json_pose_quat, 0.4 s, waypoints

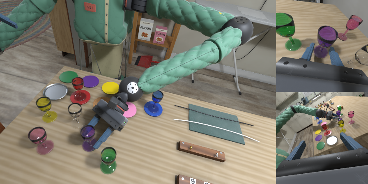R 606 -233 205, 21 93 -29, 93 -28 -23, 110. L 858 121 31, 69 -52 -50, -60 -80 0, 48. Camera 1097 212 519, -70 8 -71, -4 99 14
{"right": {"position": [0.606, -0.233, 0.205], "rotation": [0.427, -0.683, -0.424, -0.415], "gripper": 0.110}, "left": {"position": [0.858, 0.121, 0.031], "rotation": [0.158, 0.821, -0.276, 0.475], "gripper": 0.048}}

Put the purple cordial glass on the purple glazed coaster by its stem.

{"right": {"rotation": [0.426, -0.682, -0.424, -0.416]}, "left": {"position": [0.862, 0.118, 0.028], "rotation": [0.158, 0.821, -0.276, 0.473], "gripper": 0.000}}
